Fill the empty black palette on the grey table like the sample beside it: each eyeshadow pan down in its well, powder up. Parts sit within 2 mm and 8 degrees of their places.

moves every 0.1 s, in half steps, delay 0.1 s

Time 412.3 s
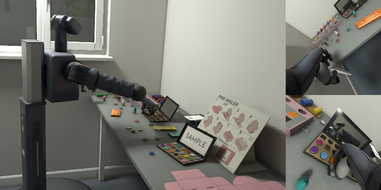C515 R523668758504600501597496524011t518527607i518563609m506543571r490541563l479539557e503610671 L413651814502600504403503475022t516479606i517428608m506457574r491460566l479461559e331654787

Rt500496501i500503500
Rt499495500i499504499
Rt499495500i499507499m500500501r500500501l500500501
Rt499496499m500500502r500500502l500500502
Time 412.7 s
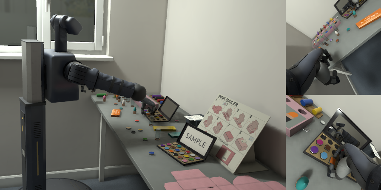C515 R523668758504600501597496524017t517523607i517567608m506543571r490541563l479539557e503610671 L413650814502600504403503475022t516479606i517428608m506457574r491460566l479461559e331654787

Rt500499500m500500503
Rt500502500
R500498500r500499501l500500501
R500492500
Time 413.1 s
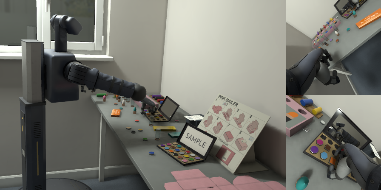C515 R523668758504600501597496524021t517522607i517571608m506543574r490541565l478539559e503610671 L413650814502600504403503475022t516479606i517428608m506457574r491460566l479461559e331654787

R500484500
R500474494500498500500
R496462483500494500500e510478479
R490460462500486500500e515470449
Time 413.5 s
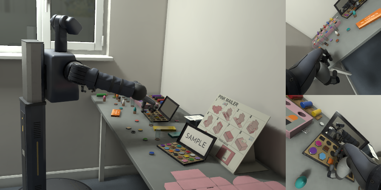C515 R523664758504600501597496525020t517523607i517571608m506543574r490540566l478539559e503608670 L413651815502600504403503475022t516479606i517428608m506457574r491460566l479461559e331654787

R484470436500476500500
R477482414499468502500
R470486400499462502500
R465486396500460500500
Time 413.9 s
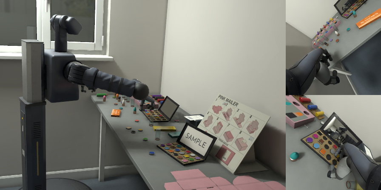C515 R519658743504600501590496543020t517523607i517571608m506543574r490540566l478539559e505603654 L413651814502600504403503475022t516479606i517428608m506457574r491460566l479461559e331654787

R462488394500462500500
R464490392499462502500
R466494392500462503500
R471500393500462503500
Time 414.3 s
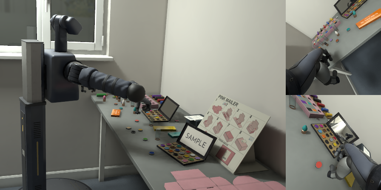C515 R511656720503600502574496567020t517523607i517571608m506543574r490540566l478539559e500599626 L413651814502600504403503475022t516479606i517428608m506457574r491460566l479461559e331654787

R475504391499460502500
R476508393500460500500
R476512393499460502500
R478512394499462502500
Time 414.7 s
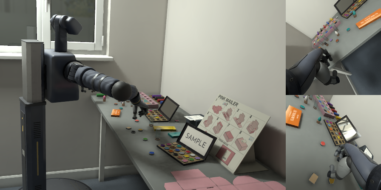C515 R505657697502600503552496586020t517523607i517571608m506543574r490540566l478539559e484591600 L413650814502600504403503475022t516479606i517428608m506457574r491460566l479461559e331654787

R481512399500464500500
R484520415500468500500
R490538444500478500500
R496548470500488500500
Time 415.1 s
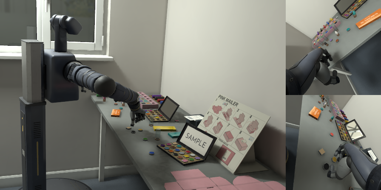C515 R501660678502600504529496595020t517523607i517571608m506543574r490540566l478539559e466584586 L413650814502600504403503475022t516479606i517428608m506457574r491460566l479461559e331654787

R498538490
R498520499
R500508500499500502500
R500502500
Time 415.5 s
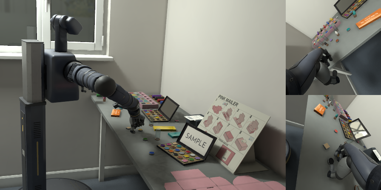C515 R500667675501600504526496596020t517523607i517571608m506543574r490540566l478539559e466584586 L413650814502600504403503475022t516479606i517428608m506457574r491460566l479461559e331654787

hold
hold
hold
R499512502t501504500i501495500
R499526502
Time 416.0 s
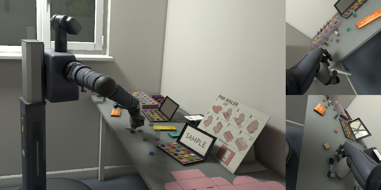C515 R500667675501600503526497596020t517523607i517571608m506543574r490540566l478539559e466584586 L413650814502600504403503475022t516479606i517428608m506457574r491460566l479461559e331654787

R500524500i501495500
R500510500t500502499i500495500
Rt500502500i500495500
Rt499499499i500499499l501500500
